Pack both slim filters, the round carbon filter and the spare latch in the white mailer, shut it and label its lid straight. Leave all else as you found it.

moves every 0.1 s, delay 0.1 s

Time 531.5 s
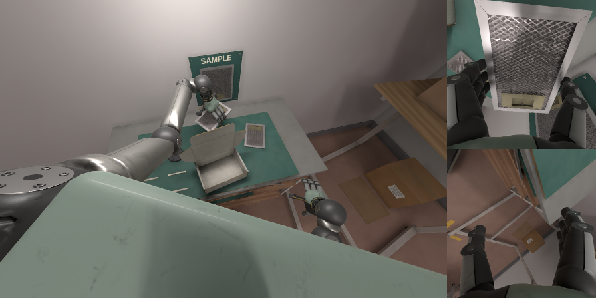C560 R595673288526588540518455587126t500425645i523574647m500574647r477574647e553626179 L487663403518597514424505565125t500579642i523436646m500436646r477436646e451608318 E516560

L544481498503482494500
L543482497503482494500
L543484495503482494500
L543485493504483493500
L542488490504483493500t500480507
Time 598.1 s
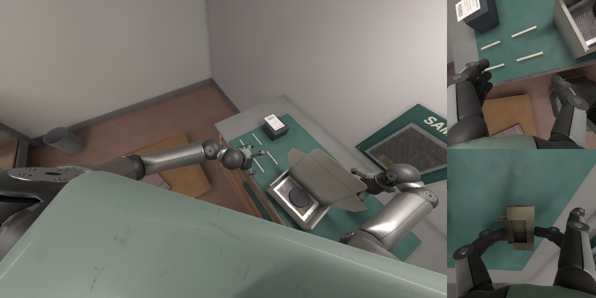C560 R663681298514599508563485577042t500467630i523587641m500526630r477592638e594626241 L531666332544581539521533408106t500563645i523439647m500439647r477439646e419620300 E516560

R512481476506516493500
R511480475505517493500
R509479474506517492500
R506479474506516493500
R503479473506516493500
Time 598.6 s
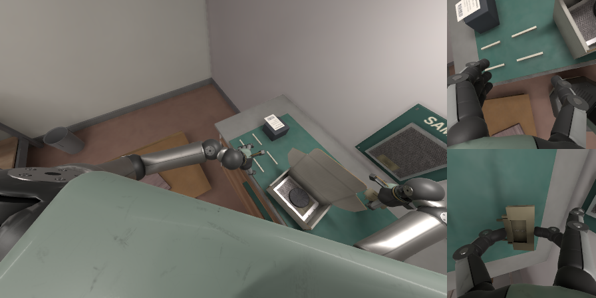C560 R669671284530595512579468552042t500467630i523586642m500526630r477592638e587631232 L531666332544581539521533408106t500563645i523439647m500439647r477439646e419620300 E516560

R501478473506517493500
R495479473506517494500
R490480473507517494500
R485482473507517494500
R479484474506516495500
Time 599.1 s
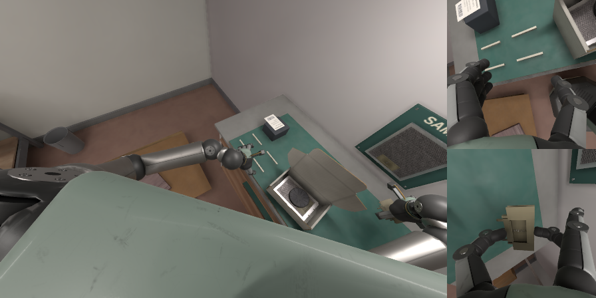C560 R668660269545589511586454520042t500467630i523586642m500526630r477592638e576635223 L531666332544581539521533408106t500563645i523439647m500439647r477439646e419620300 E516560

R473487475506517496500e472503476
R467491476507517497500e472501469
R461496478507517498500e471497461
R456501481507517500500
R452506487507517502500
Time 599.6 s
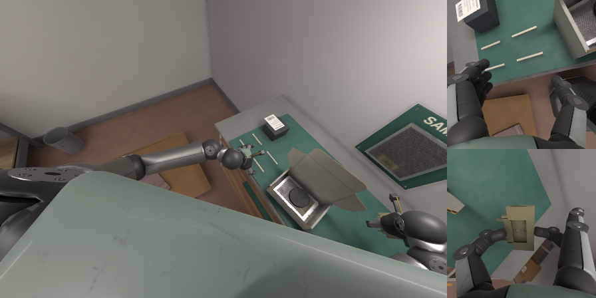C560 R651655257553585507584448486042t500467630i523586642m500526630r477592638e560636207 L531666333544581539521533408106t500563645i523439647m500439647r477439646e419620300 E516560

R450510494507517504500
R449513503507516506500
R451514512507515507500
R454514519507514508500e493500500
R455514525507513509500
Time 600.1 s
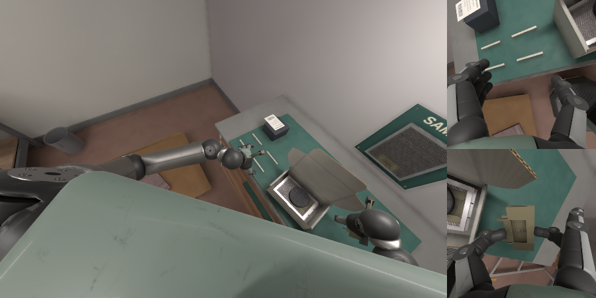C560 R624662259546589503580460455042t500467630i523586642m500526630r477592638e553630187 L531666333544581539521533408106t500563645i523439647m500439647r477439646e419620300 E516560

R456514530507512510500
R458513531506512510500
R459511532506512511500
R460510532506511512500e481507529
R462509532506510512500e478506529
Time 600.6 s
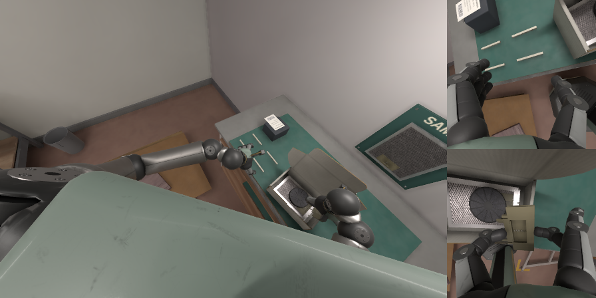C560 R601669276529595506572482433042t500467630i523586642m500526630r477592638e549633195 L531666333544581539521533408106t500563645i523439647m500439647r477439646e419620300 E516560

R465507530506510511500
R473504523505508510500
R482503515503505507500
R491501507502503503500
R497500501501501501500
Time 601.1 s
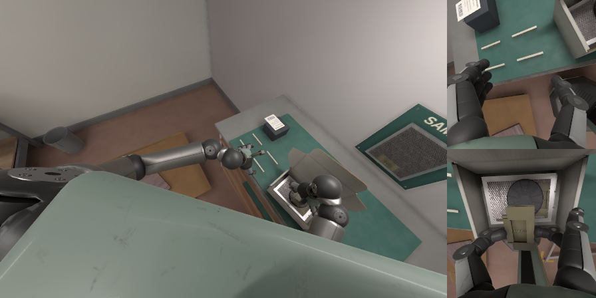C560 R586673288514598511563499423042t500467630i523586642m500526630r477592638e540635206 L532666332544581539521533408106t500563645i523439647m500439647r477439646e419620300 E516560

hold
hold
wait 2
R501500499
hold
hold
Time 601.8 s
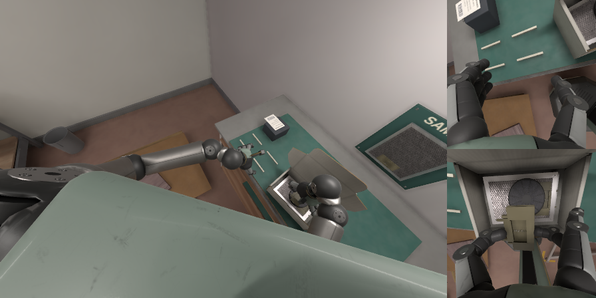C560 R586673288514598511563500422042t500467630i523586642m500526630r477592638e540635206 L531666333544581539521533408106t500563645i523439647m500439647r477439646e419620300 E516560

R500500498
hold
hold
R503508502
R506518506
R510525508
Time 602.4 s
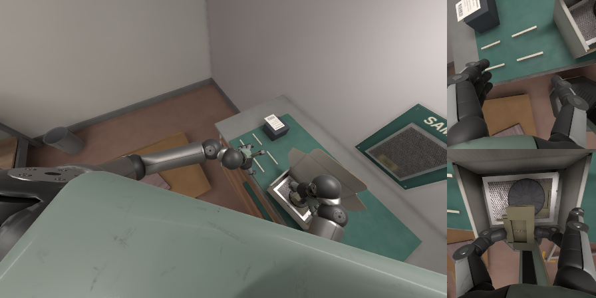C560 R587675289514598511563500422042t500467630i523586642m500526630r477592638e541635206 L531666333544581539521533408106t500563645i523439647m500439647r477439646e419620300 E516560

R511528509500501500500
R509527507
R506524504
R502518502
R500513500
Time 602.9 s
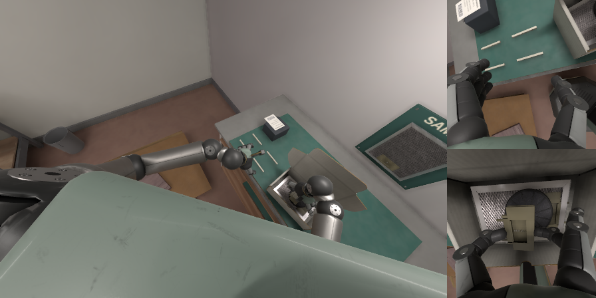C560 R591689293514599511562500422042t500467630i523586642m500526630r477592638e554636205 L531666333544581539521533408106t500563645i523439647m500439647r477439646e419620300 E516560

R500507499
R500502499
hold
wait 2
R499498499t500503498i500504497m500497500
R499497499t500501499i500501499m500499500
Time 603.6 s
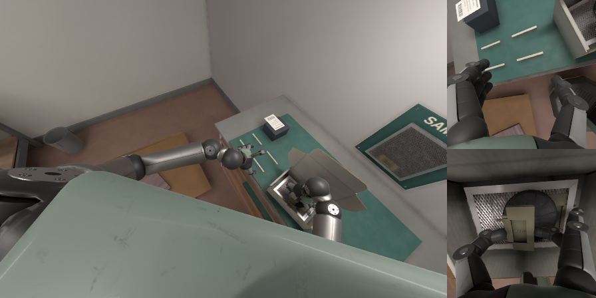C560 R592693293514598511562500422042t500467630i523586642m500526630r477592638e558636204 L531666333544581539521533408106t500563645i523439647m500439647r477439646e419620300 E516560

Rt500500501i500501500m500500499
R500499499t500499502m500501500
Rt500499502
Rt500499502m500502500
Rt500496505i500506496m500506502r500504497
